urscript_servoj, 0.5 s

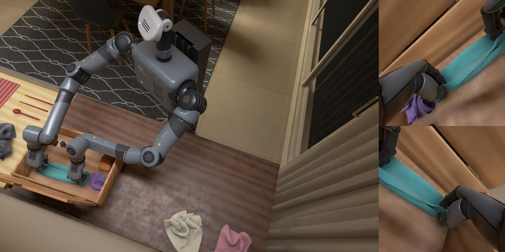R joints 54 36 -57 63 57 -53 7, 719 -181 842, -8 -15 -98, 87 47 -15, 2, tips 18 42 121, 25 60 125, 6 61 125, -13 53 121. L joints 57 18 -70 74 32 -84 98, 623 -15 840, -13 -7 -99, -87 -47 15, 0, tips 18 -42 122, 25 -59 125, 6 -57 124, -13 -52 121. Torso joints 682. Base. Camera 518 548 2074, -36 -27 -89, -71 70 8
servoj([0.9489, 0.6217, -1.0026, 1.1076, 0.9990, -0.9200, 0.1168]) # right
rq_move(250) # right
set_thumb([0.018, 0.042, 0.121]) # right
set_index([0.025, 0.060, 0.125]) # right
set_middle([0.006, 0.061, 0.125]) # right
set_ring([-0.013, 0.053, 0.121]) # right
servoj([0.9967, 0.3120, -1.2274, 1.2993, 0.5527, -1.4657, 1.7034]) # left
rq_move(255) # left
set_thumb([0.018, -0.042, 0.122]) # left
set_index([0.025, -0.059, 0.125]) # left
set_middle([0.006, -0.057, 0.124]) # left
set_ring([-0.013, -0.052, 0.121]) # left
set_torso([0.682])
set_base([0.000, 0.000, 0.0000])

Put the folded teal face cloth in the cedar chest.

servoj([0.9531, 0.6177, -1.0032, 1.0970, 1.0093, -0.9292, 0.1079]) # right
rq_move(255) # right
set_thumb([0.021, 0.065, 0.110]) # right
set_index([0.023, 0.041, 0.117]) # right
set_middle([0.006, 0.050, 0.121]) # right
set_ring([-0.013, 0.054, 0.121]) # right
servoj([0.9947, 0.3099, -1.2298, 1.2983, 0.5521, -1.4656, 1.7041]) # left
set_thumb([0.021, -0.066, 0.110]) # left
set_index([0.023, -0.040, 0.117]) # left
set_middle([0.006, -0.048, 0.120]) # left
set_base([0.000, 0.000, -0.0001])
